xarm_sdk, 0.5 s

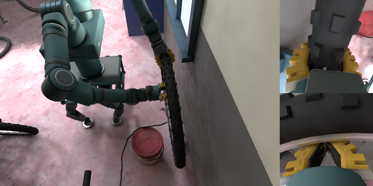R 545 -437 731, 99 0 11, 3 -97 -23, 0. L 538 -263 744, 37 -43 -82, -93 -12 -36, 36. Camera 432 -958 1388, -5 62 -78, 99 -4 -9
right.set_servo_cartesian([545.1, -437.5, 731.3, -63.5, -75.4, -115.5])
right.set_gripper_position(0)
left.set_servo_cartesian([538.4, -263.2, 743.6, -156.7, -26.1, -93.2])
left.set_gripper_position(351)

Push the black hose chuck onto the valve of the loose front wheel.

right.set_servo_cartesian([543.5, -437.4, 633.0, -63.5, -75.5, -115.5])
left.set_servo_cartesian([535.7, -261.8, 644.6, -156.0, -25.3, -93.5])
left.set_gripper_position(259)
